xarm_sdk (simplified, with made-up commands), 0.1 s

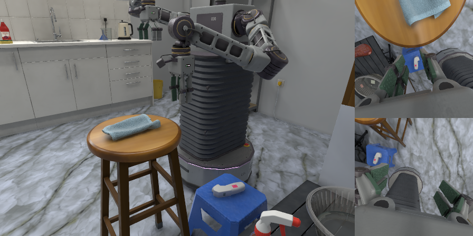R 508 6 1000, 0 0 -100, 0 -100 0, 112. L 613 392 823, -2 0 -100, -5 -100 0, 39. Camera 1088 996 1052, -56 -74 -38, -80 60 1
right.set_servo_cartesian([508.1, 5.6, 1000.4, 179.8, 0.1, 0.0])
right.set_gripper_position(849)
left.set_servo_cartesian([612.6, 391.6, 822.9, -179.8, 1.0, -2.6])
left.set_gripper_position(294)

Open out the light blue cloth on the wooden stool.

right.set_servo_cartesian([507.7, 5.7, 1000.5, 179.9, 0.1, 0.0])
left.set_servo_cartesian([664.8, 380.2, 819.9, -179.7, 0.4, -1.6])
left.set_gripper_position(229)
